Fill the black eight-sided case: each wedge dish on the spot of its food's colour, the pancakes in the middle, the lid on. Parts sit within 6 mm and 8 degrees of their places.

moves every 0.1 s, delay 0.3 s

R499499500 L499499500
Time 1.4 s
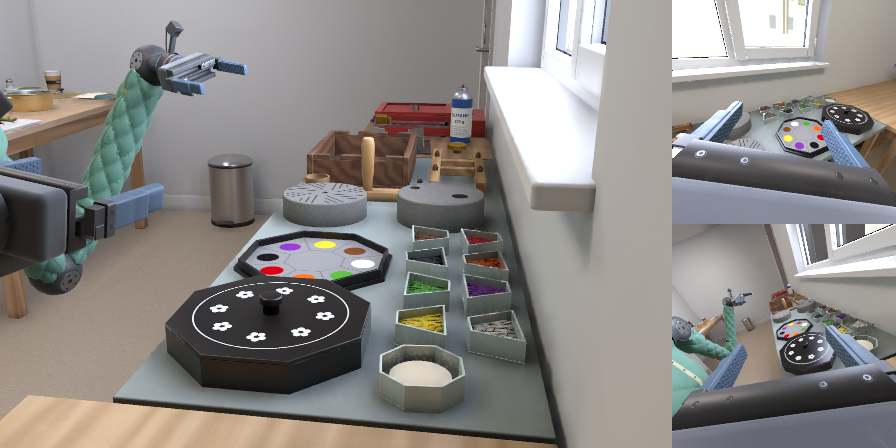C518 R450539391531507595594512469110e332592291 L446539596580507441441522422110e342644611

hold
L501499499
L504499496499501500500
L507499493499501501500e509499500
L511499490498502502500e513499500
L514499487498502502500e515499500
L517500484498503502500e518499499
L519499481497503502500e520498499
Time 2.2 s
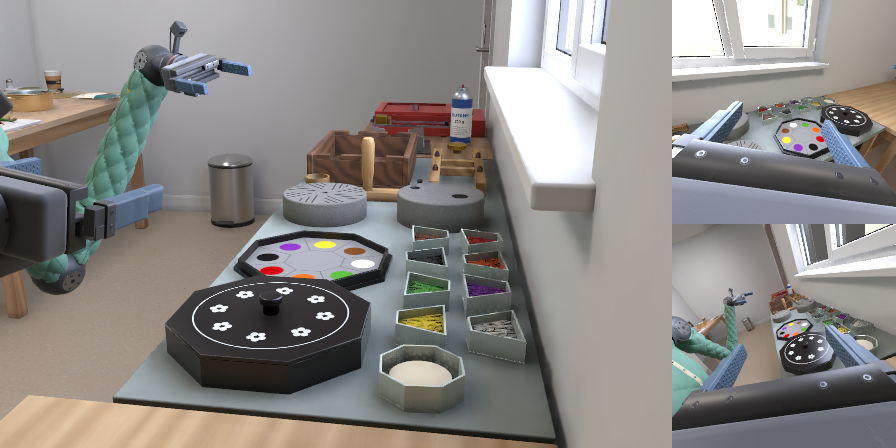C518 R450539391531507595594512469110e332592291 L449539593579507439439520423110e346644611

L522499478497504503500e523497499
L524499474497504503500e526496499
L526499470497504504500e528496499
L527499467498504504500e530495499
L527497463498505504500e532493498
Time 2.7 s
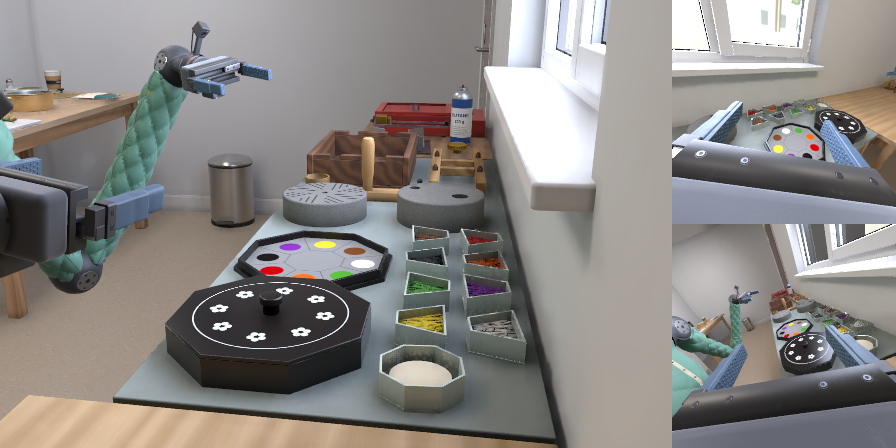C518 R450539391531507595594512469110e332592291 L461539581575508434433513427110e357643610

L528498459498505505500e534492497
L528499457498505505500e534491497
L527498453499505506500e536489497
L525498451500505506500e536487497
L524499449500504506500e535486497
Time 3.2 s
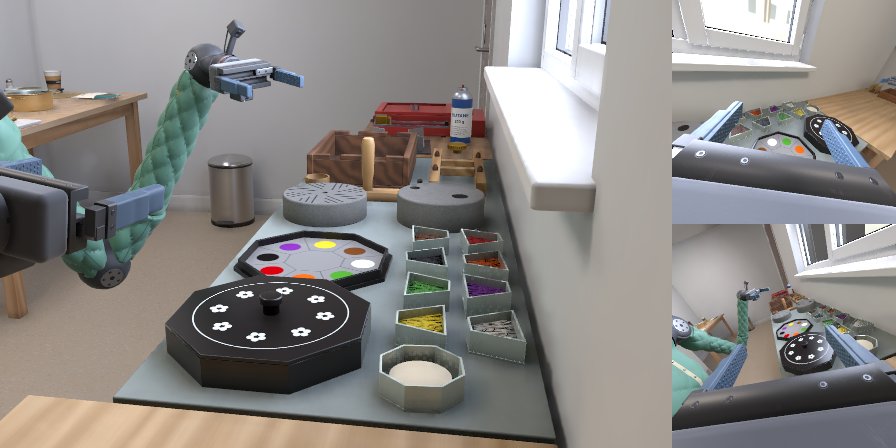C518 R450540391531507595594512469110e332592291 L477539560567512427426504433110e374639609

L523501446500504506500e536485497
L522502444501504506500e537483497
L519503445503504505500e536481496
L517505443503504506500e536479496
L515507444504503506500e535478496
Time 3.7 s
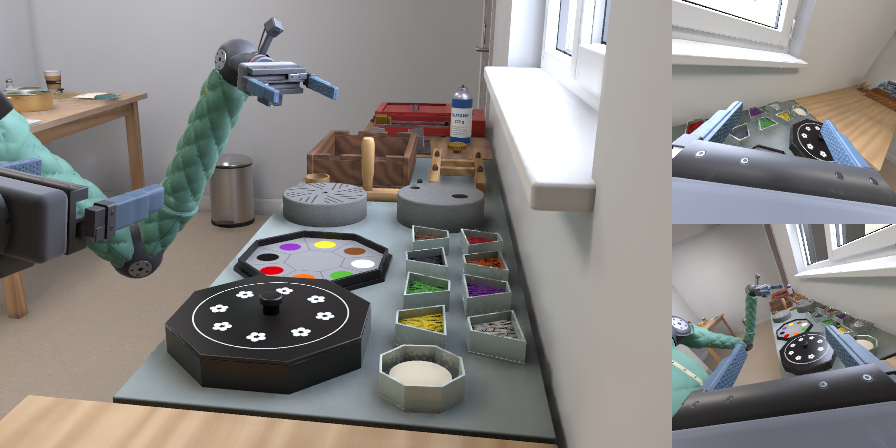C518 R450540391531507595594512469110e332592291 L491540532559520422421495439110e393631608

L513509445504502505500e533477497
L510511449505502505500e530477497
L509514451505501505500e530476497
L507515454506500504500e528476497
L506518458506500504500e527475497
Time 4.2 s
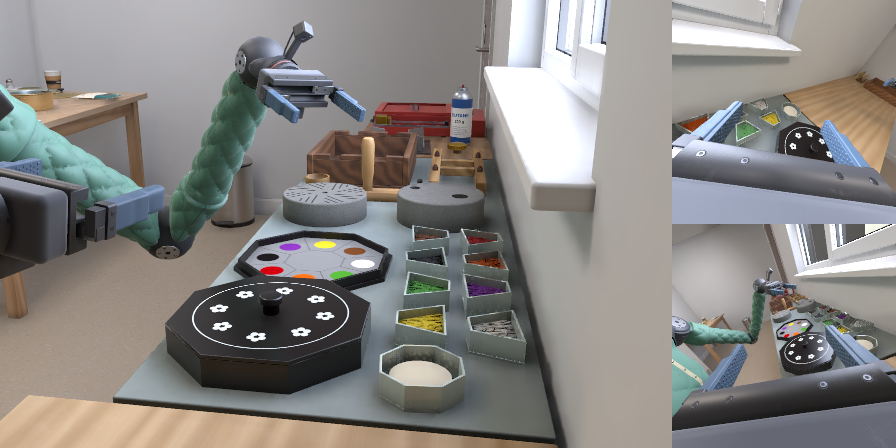C518 R450540391531507595594512469110e331591291 L500545501552532421419492443110e411619607

L505519461506500504500e525474498
L505521465507499504500e523475498
L504522469507499503500e521475498
L504523474506499502500e518476500
L503523479506498502500e517477500
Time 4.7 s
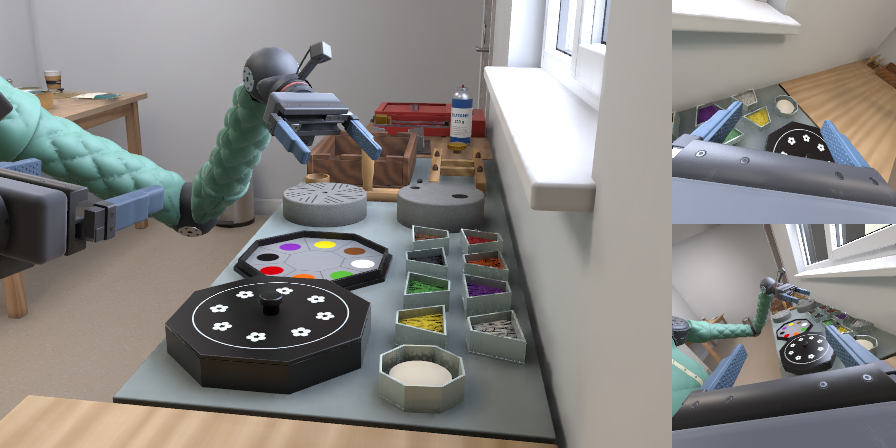C518 R450540391531507595594512469110e331591291 L504556478550545426420492441110e425605606

L503522483506498502500e515478499
L503522486506498501500e513480499
L503522489506498501500e512481499
L503521492505497501500e511482499
L504519494505497501500e510483500
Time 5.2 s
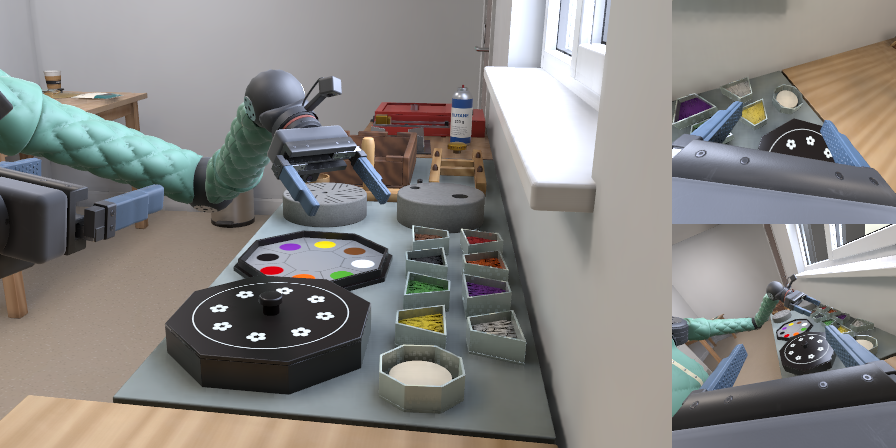C518 R450540391531507595594512469110e331591291 L506569466551555433422497438110e433592607

L503517497504498500500e508485499
L502515498504499500500e507487500
L502514500504498500500e506489499
L503511501503498500500e505490499
L502509501502499500500e504492499
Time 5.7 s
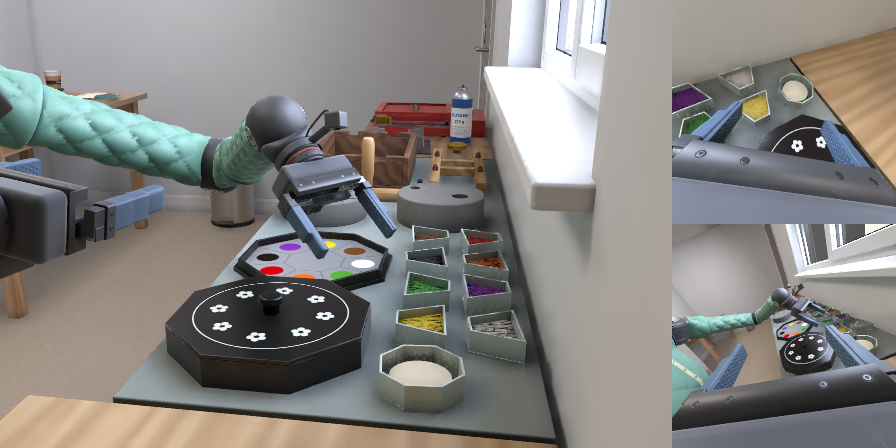C518 R450540391531507595594512469110e331591290 L508580463553561441425501434110e437583608

L501507501502499500500e504495498
L500505501e503497498
hold
L499499501
hold
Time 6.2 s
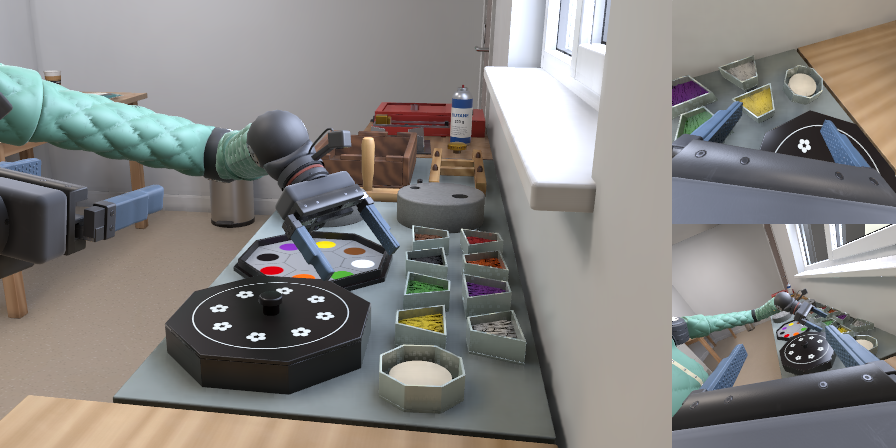C518 R450540391531507595594512469110e331591291 L510586463554564445426504433110e439579609

hold
hold
hold
L498497502
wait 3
L502500495501500501500
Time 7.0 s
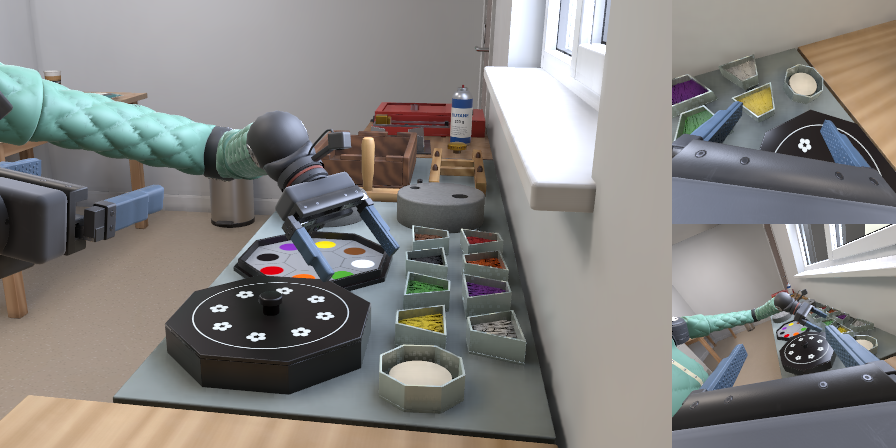C518 R450540391531507595594512469110e331591291 L509585463554564445426504433110e439578609

L506502487
L511506475502500503500
L516509467503501504500
L519510459503501505500
L520511457503501505500e526502450
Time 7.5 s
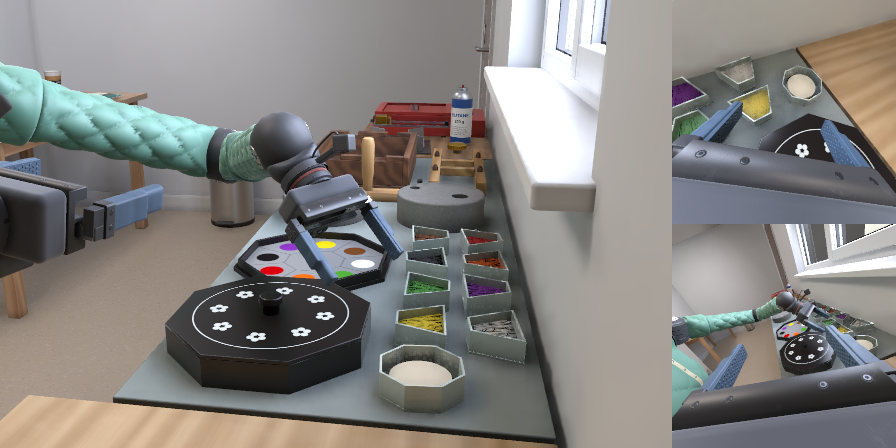C518 R450540391531507595594512469110e331591290 L512587457552566446426504433110e443579602

L519511458503501505500e523501451
L517511464503500504500e519500455
L512510474502500503500
L507508484
L503504493500500501500
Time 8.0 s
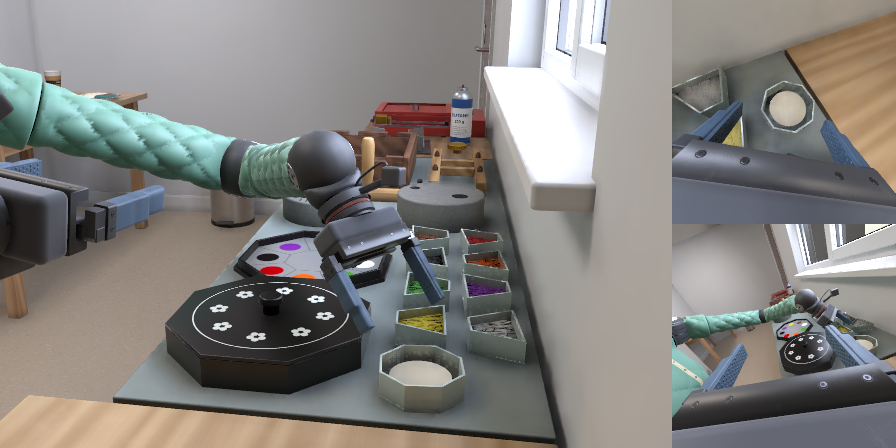C518 R450540391531507595594512469110e331591290 L523594435545574449425501434110e455580578

L500501499
hold
hold
hold
L501505499500500499500
L503512497
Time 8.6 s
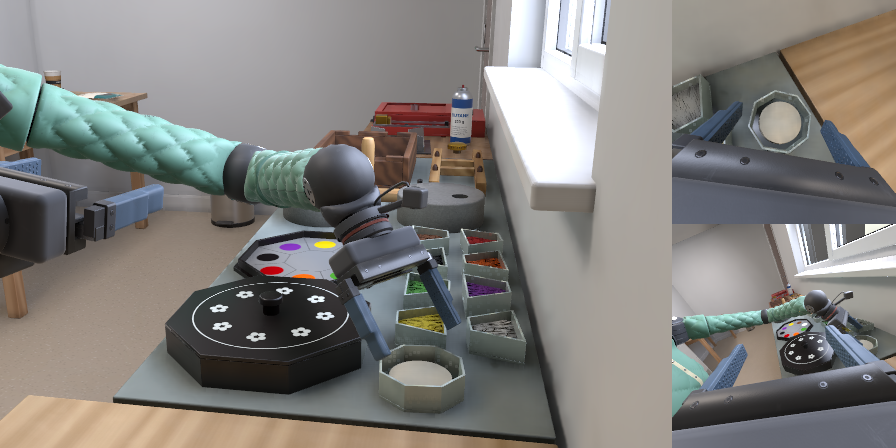C518 R450540391531507595594512469110e331591290 L525597430543575450425500434110e457580573

L503517497
L502517499
L500515500
L500510500
hold
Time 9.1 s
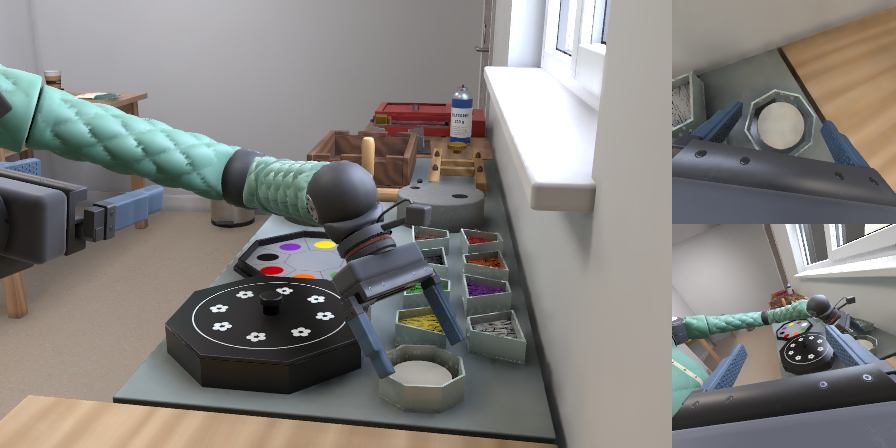C518 R450540391531507595594512469110e331591290 L527604429544575450425500434110e456584572

L499500501
hold
hold
L499499501500500500460
L499499501500500500460
L499498501500500500460
